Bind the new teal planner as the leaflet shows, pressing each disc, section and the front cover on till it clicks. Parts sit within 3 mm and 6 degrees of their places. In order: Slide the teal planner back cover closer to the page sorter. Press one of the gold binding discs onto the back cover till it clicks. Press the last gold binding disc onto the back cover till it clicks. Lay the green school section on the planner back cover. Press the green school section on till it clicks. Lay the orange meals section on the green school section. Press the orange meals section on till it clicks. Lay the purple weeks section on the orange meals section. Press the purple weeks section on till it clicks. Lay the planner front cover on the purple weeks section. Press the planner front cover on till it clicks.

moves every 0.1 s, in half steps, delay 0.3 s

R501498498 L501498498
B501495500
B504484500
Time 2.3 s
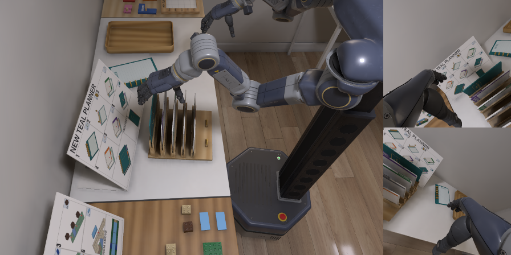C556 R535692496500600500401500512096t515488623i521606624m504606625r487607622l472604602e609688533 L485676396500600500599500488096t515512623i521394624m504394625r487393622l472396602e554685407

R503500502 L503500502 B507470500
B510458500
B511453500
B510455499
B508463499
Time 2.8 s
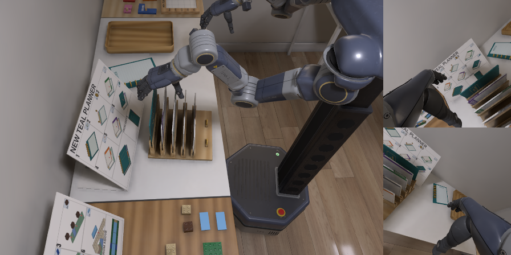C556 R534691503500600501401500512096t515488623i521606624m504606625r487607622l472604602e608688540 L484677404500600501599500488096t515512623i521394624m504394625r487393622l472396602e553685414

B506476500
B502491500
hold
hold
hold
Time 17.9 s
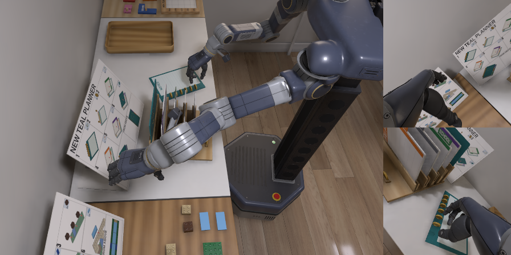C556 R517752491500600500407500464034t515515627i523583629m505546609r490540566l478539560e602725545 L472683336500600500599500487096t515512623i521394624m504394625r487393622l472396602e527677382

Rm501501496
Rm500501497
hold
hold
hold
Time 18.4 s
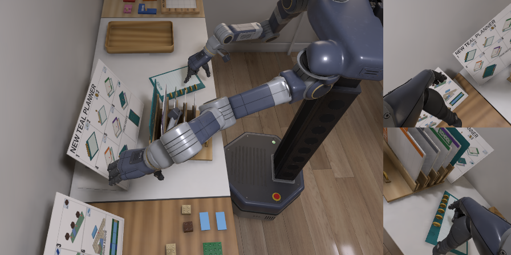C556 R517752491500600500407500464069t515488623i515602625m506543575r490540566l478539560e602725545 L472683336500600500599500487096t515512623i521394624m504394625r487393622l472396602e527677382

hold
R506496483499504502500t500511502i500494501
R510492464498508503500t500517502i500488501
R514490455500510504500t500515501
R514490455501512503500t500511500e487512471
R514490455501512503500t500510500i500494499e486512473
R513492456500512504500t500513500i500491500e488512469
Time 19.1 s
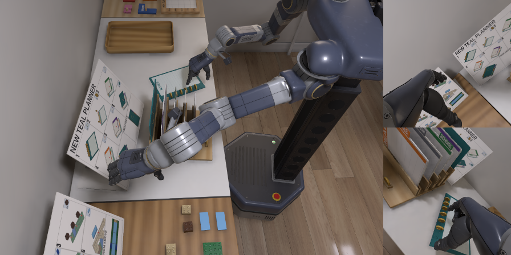C556 R518751486499600499405498468052t515500625i515592627m506544574r490540566l478539560e602726542 L472683336500600500599500487096t515512623i521394624m504394625r487393622l472396602e527677382

R514494457500510504500t500511500i500491500
R514492457500510504500t500509500i500490500
R513492456500510504500t500508500i500489500
R513494456498510503500t500508500i500487500
R513496456498510503500t500510500i500486500
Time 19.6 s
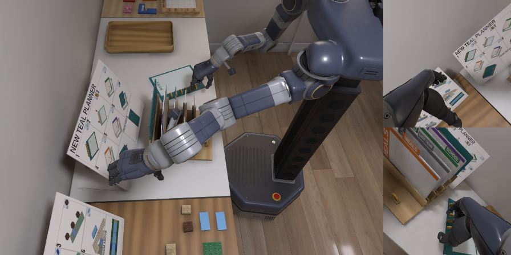C556 R521749473495600500403495478030t515517625i515580626m506544574r490540566l478539560e599729533 L472683336500600500599500487096t515512623i521394624m504394625r487393622l472396602e527677382

R511498455501510503500t500503499i500494499
R510498457501510503500t501514496i502485495m500500498r500501498l501501498
R508498456499510502500t500503499i500497499m501500500r500501500l501500500
R506498456497508501500t501510497i501489497m500500499r500500499l500500499
R506498456497508501500t502516494i503483493m500500497r500500497l500500498
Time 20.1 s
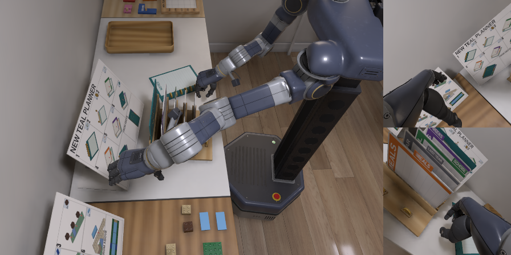C556 R524748461492600501401492488010t515528624i515563625m506544574r490540566l478539560e593730526 L472683336500600500599500487096t515512623i521394624m504394625r487393622l472396602e527677382

R504498458500508500500t500497502i499504502m499500501r500500501l500500501
R502498459500506500500t500499501i500503501m500500501r500500501l500500501
R502500459498506499500t500496502i499506502m500500498r500501498l500501498
R502500462499506497500t500496501i499506501m500500501r500500501l500500501
R501500468499504497500
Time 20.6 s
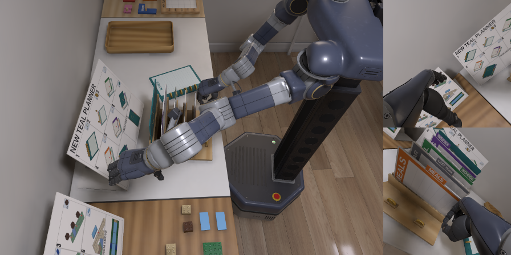C556 R525747450492600500400492496000t516539621i517551622m506544572r490540563l479539558e581728520 L472683336500600500599500487096t515512623i521394624m504394625r487393622l472396602e527677382

R501502472499504497500t499497501m500500502r500500502l500500502
R501506479r500500501e481490486
R503508488498502499500i500501501
R502510492
R501510494
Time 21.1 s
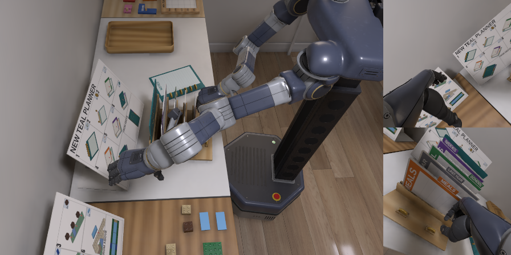C556 R524748439494600500400494501004t515533624i516561625m506544574r490540566l478539560e572724512 L472683336500600500599500487096t515512623i521394624m504394625r487393622l472396602e527677382

R502510497
R502508501
hold
hold
hold
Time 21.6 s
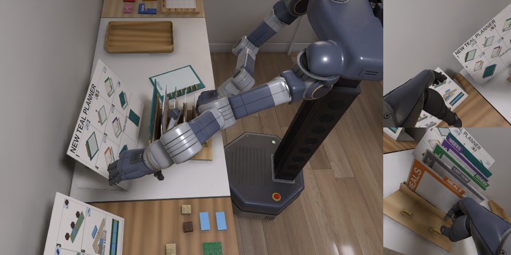C556 R525751436495600500400495502005t515532624i516562626m506544574r490540566l478539560e571724510 L472683336500600500599500487096t515512623i521394624m504394625r487393622l472396602e527677382

R512520503
R520540505500502500500t500504500i500495500
R517542506t500505500i500494500
R511532505t500505500i500494500
R505518503t500504500i501493500
Rt500504500i501494499
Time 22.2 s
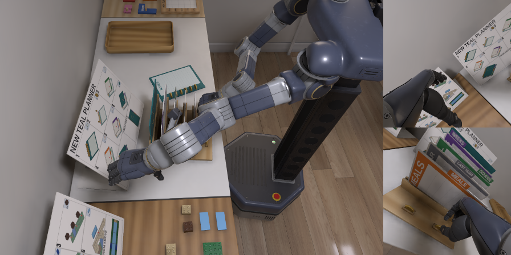C556 R526756437495600500400495502004t515533624i516561626m506544574r490540566l478539560e574726511 L472683336500600500599500487096t515512623i521394624m504394625r487393622l472396602e527677382

R502500501t500501500i500497499
Rt501504498i501494498r500500499l501500499
Rt501509497i501490497m500500497r500500497l501500497
Rt501510496i502489496
R502496501t501510497i502489496m500500497r500500497l501500497
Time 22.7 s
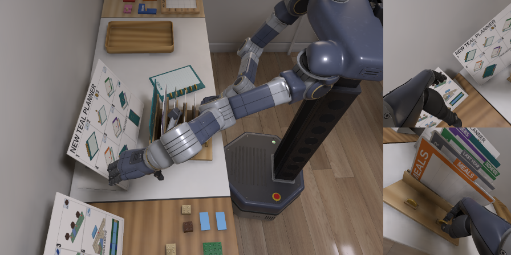C556 R528760437495600500400495503000t515538625i516554626m506544574r490540566l478539560e577727512 L472683336500600500599500487096t515512623i521394624m504394625r487393622l472396602e527677382

R502480504m500500497r500500497l501500498
R504464512500496500500m500500497l500500498e490494508
R505462534500492500500m500500497r500500497l500500498
R508470556500486500500
R508482575501480498500m500500497r500501497l500501498e599534537
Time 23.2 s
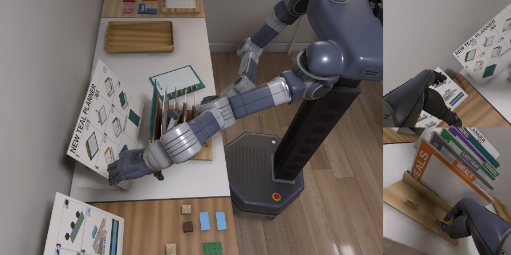C556 R528760437495600500400495503000t515539624i516553626m506544571r490540562l479539556e577727512 L472683336500600500599500487096t515512623i521394624m504394625r487393622l472396602e527677382

R504490589501476498500e654540505
R495492596500474500500e666530466
R485492597501476503500t502510497m500501497r499501498l500501498e635510437
R480494598501476503500e587498434
R480498598501476503500
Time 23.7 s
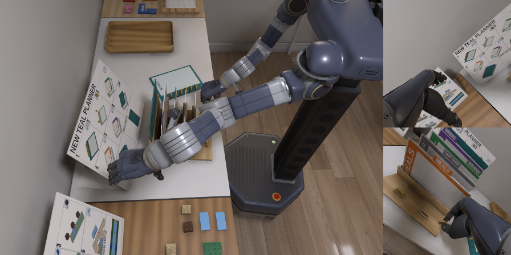C556 R529752451496600499401496490000t515539624i517553626m506544566r490541558l479540553e597733518 L472683336500600500599500487096t515512623i521394624m504394625r487393622l472396602e527677382

R482500599501478503500r500502499
R488502593501478503500
R492508577500482504500
R498514557501488503500
R501518533502494501500
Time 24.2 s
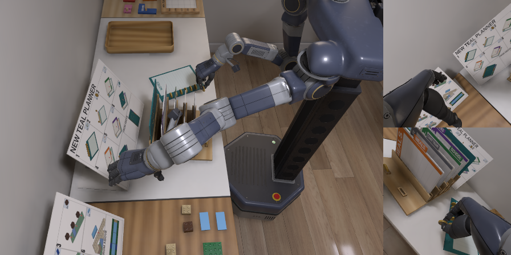C556 R524751480495600497406494466000t515539624i517553626m506545563r490542556l478541551e619733504 L472683335500600500599500487096t515512623i521394624m504394625r487393622l472396602e527677382

R501520517
R503514507500498500500
hold
hold
R501514503500506500500
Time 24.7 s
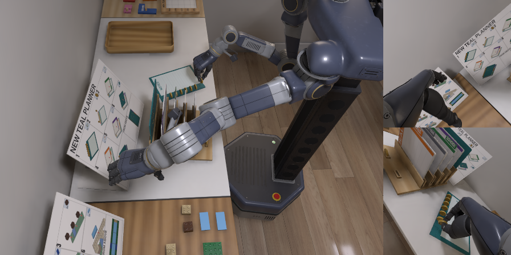C556 R522755493493600497410492457000t515539624i517553626m506545563r490543556l478541551e619733502 L472683336500600500599500487096t515512623i521394624m504394625r487393622l472396602e527677382

R498526503500510500500
R501526503499510502500
R501520503
R502510504500502500500
hold
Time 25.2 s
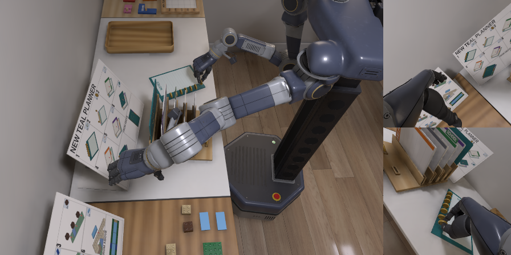C556 R522759494493600497409493460000t515539624i517553626m506545563r490543556l478541551e621733500 L472683336500600500599500487096t515512623i521394624m504394625r487393622l472396602e527677382

R502500501
R502500501
hold
hold
R502502501500502500500t503511496i502488496
R502506501
